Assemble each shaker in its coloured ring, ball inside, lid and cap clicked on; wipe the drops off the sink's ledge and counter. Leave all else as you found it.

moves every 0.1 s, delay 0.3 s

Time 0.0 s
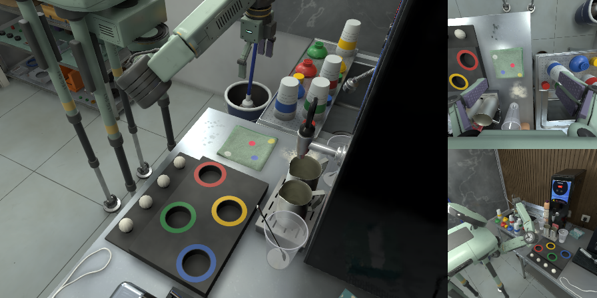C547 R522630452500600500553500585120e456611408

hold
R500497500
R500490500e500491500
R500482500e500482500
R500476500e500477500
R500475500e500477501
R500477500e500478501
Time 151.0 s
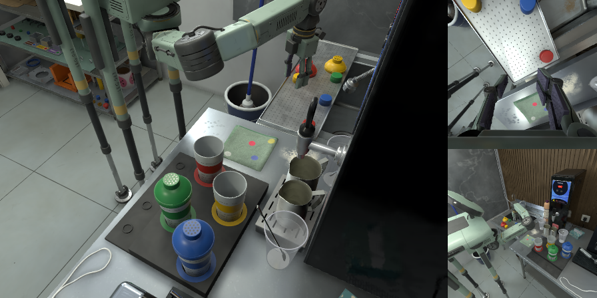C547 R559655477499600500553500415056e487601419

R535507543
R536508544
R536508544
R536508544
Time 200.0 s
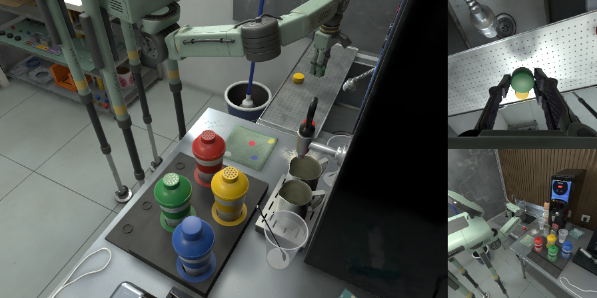C547 R587671512501600500431501427043e525608449

R449483469e459504463
R448483468e454499466
R448482469
R450483469
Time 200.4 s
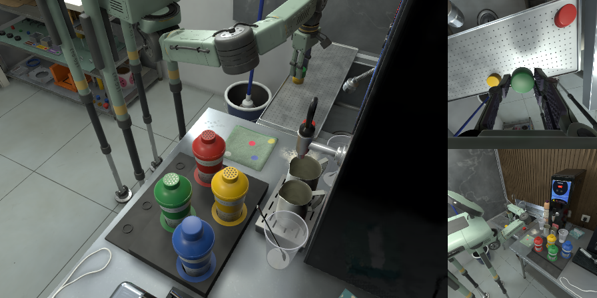C547 R565664499501600500431501427043e509605432

R450483469
R449483468
R450484466
R454485465e437504487
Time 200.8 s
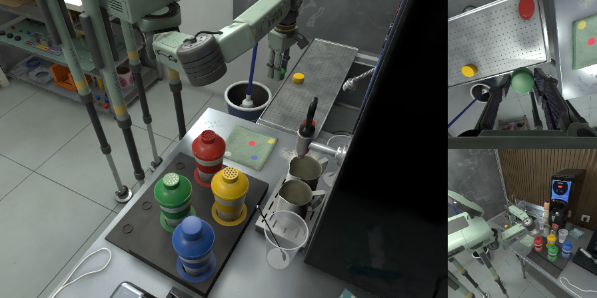C547 R544656486501600500431501427043e488604418

R456485463e437507491
R458485461e436507496
R459486458e430502503
R461487457e429497511
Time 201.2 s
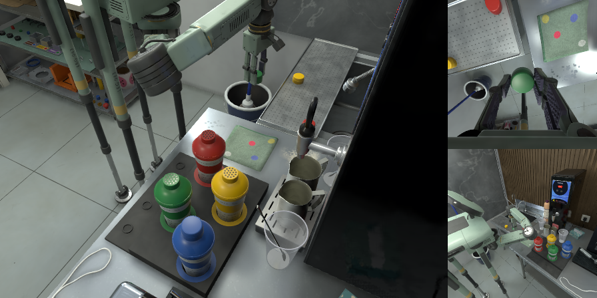C547 R524650471501600500431501427043e462605411

R464488454e432494518
R466488452e437493523
R468489449e446496524
R470490447e453494526
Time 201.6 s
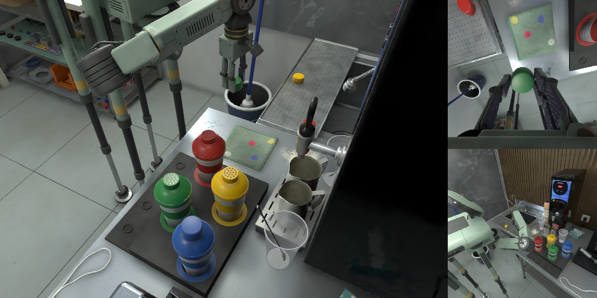C547 R508644454501600500431500427043e434606411

R471490445e462497523
R472490445e470493522
R473491445e478496517
R472491443e482492517
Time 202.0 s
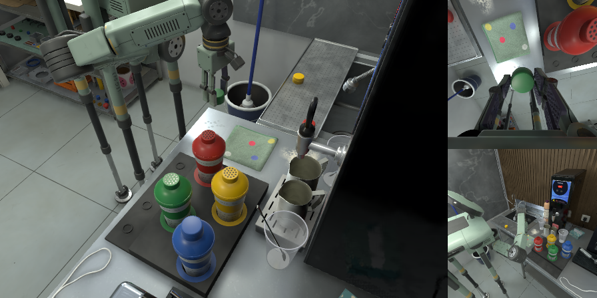C547 R495640432500600500431500427043e411605421

R473491444e488491514
R473491444499500500500e493495508
R473491445
R473492445
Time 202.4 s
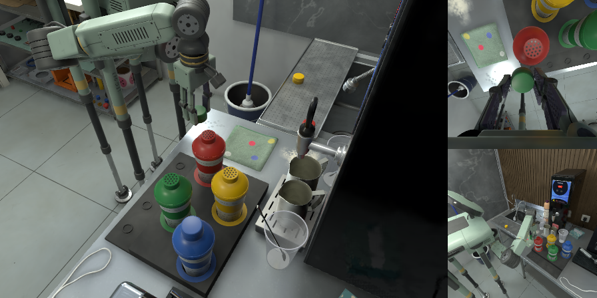C547 R483636409500600501431500427043e400603429

R474492446
R476495450e507490499
R481500460e506489501
R487505472e504497499
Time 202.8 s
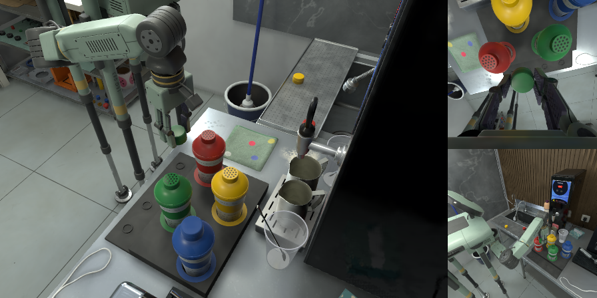C547 R472632387500600501431501427043e399602430

R493508484
R498507493
hold
R500501500
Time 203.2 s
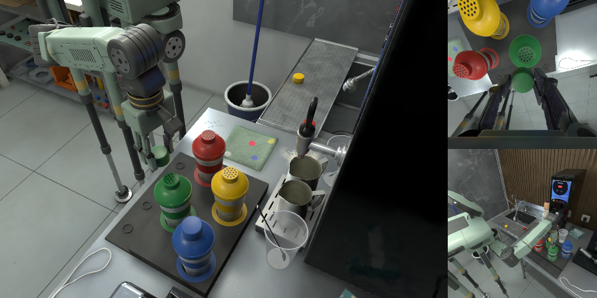C547 R465632372500600500431500427043e402600429

hold
hold
hold
hold
hold
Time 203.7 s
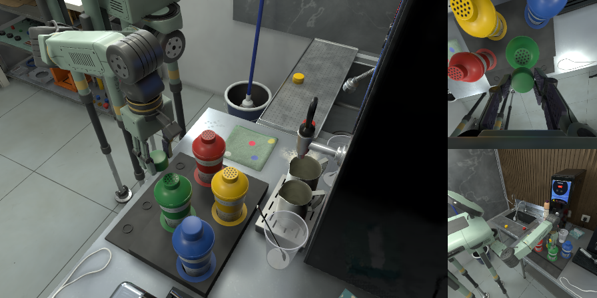C547 R465634371500600500431500427043e401601429

R502501498
R505502495
R510504490
R514505487
R514506487
R512508489
R507511493
